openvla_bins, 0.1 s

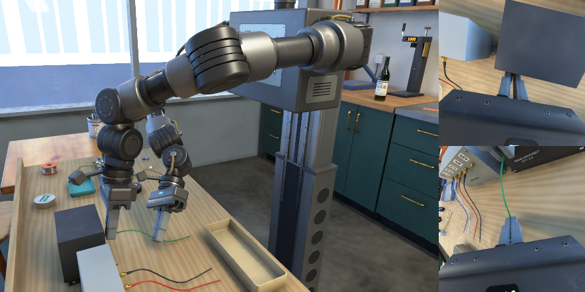R -150 224 799, -16 87 -47, -70 23 67, 1. L -244 195 730, -15 98 14, -48 -20 86, 7. Base. Camera 512, 2 -94 -34

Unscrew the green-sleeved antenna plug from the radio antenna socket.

128 128 128 128 128 128 0 128 128 128 151 124 140 1 128 128 128
